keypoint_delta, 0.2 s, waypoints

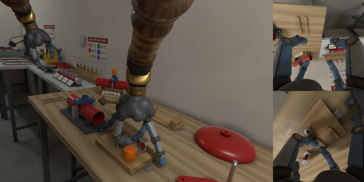R 15 338 502, 0 100 0, 72 0 70, 12, tips 0 -16 162, 134 0 167, 0 16 162, -134 0 167. L -481 151 924, 18 91 38, -98 19 0, 110, tips 0 65 179, 64 0 179, 0 -65 179, -65 0 178. Base. Camera 1238, 3 29 96, 100 -9 0

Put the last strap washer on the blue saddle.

R500486500509500509492500491t500502499i492500505m500497498r508500505 L500500500495501500504499500t500500500i500500500m500500500r500500500 B500500500
